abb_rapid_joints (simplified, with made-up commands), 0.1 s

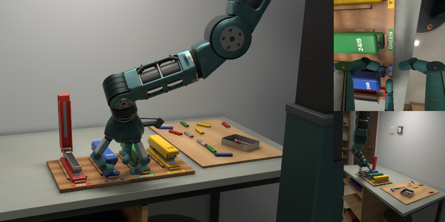R joints -74 20 50 -45 -83 -65, 273 332 36, 10 0 -99, -87 49 -9, 46, tips 0 -31 136, 27 16 137, -27 16 136. Torso joints 836. Base. Camera -759 659 473, 89 -38 -25, -39 -92 3
MoveAbsJ [-73.6,20.0,50.0,-44.9,-83.0,-64.7], v10, fine, tool0;
g_MoveTo 46.1;
Set_thumb [0.0,-31.4,136.3];
Set_index [27.1,15.6,136.6];
Set_middle [-27.2,15.7,136.5];
Set_torso [836.1];
Set_base [0.0,0.0,0.0];

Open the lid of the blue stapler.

MoveAbsJ [-71.5,21.9,45.3,-45.7,-79.5,-64.0], v200, fine, tool0;
g_MoveTo 46.2;
Set_index [27.2,15.6,137.0];
Set_middle [-27.7,15.7,136.3];
